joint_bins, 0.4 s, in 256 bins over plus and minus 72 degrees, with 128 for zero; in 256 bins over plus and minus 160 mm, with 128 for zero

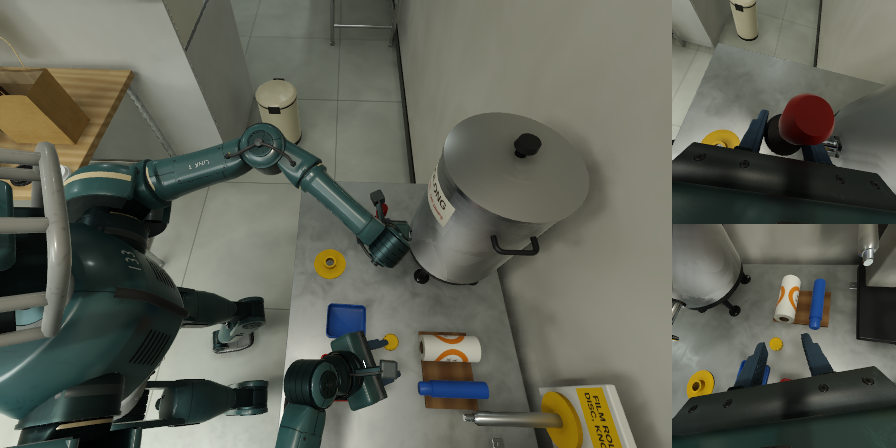R joints 106 45 -103 117 -121 65 72, 533 -132 189, 67 13 -73, 18 -98 0, 48. L joints 103 8 -115 63 -100 103 129, 585 184 155, 12 66 -74, 98 -18 0, 43. Torso joints 336. Base. Camera 421 -180 839, 8 48 -87, 99 -14 1

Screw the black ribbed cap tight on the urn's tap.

128 128 128 128 128 128 128 111 136 145 126 163 113 106 108 77 128 128 128 128
